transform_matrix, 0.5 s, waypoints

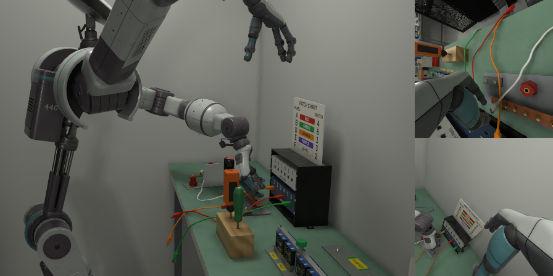R 500 -333 1457, 0 0 -100, 100 0 0, 119, tips 21 -14 152, 30 130 154, 6 130 155. L 636 -143 960, 63 -21 -75, 69 58 43, 9, tips 20 -37 153, 25 -78 156, 9 -54 93. Base. Camera -346 -1419 1470, 50 85 -19, 86 -50 2
right matrix: 0.000 1.000 -0.003 0.500 1.000 0.000 -0.003 -0.333 -0.003 -0.003 -1.000 1.457; gripper: 0.119; thumb: 0.021 -0.014 0.152; index: 0.030 0.130 0.154; middle: 0.006 0.130 0.155
left matrix: -0.341 0.695 0.634 0.636 0.792 0.575 -0.205 -0.143 -0.507 0.432 -0.746 0.960; gripper: 0.009; thumb: 0.020 -0.037 0.153; index: 0.025 -0.078 0.156; middle: 0.009 -0.054 0.093
base: 0.000 0.000 0.000

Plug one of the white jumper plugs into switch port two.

right matrix: 0.000 1.000 -0.002 0.500 1.000 0.000 -0.001 -0.334 -0.001 -0.002 -1.000 1.457
left matrix: -0.281 0.718 0.636 0.637 0.840 0.505 -0.200 -0.144 -0.465 0.478 -0.745 0.957; thumb: 0.021 -0.037 0.153; index: 0.023 -0.078 0.155
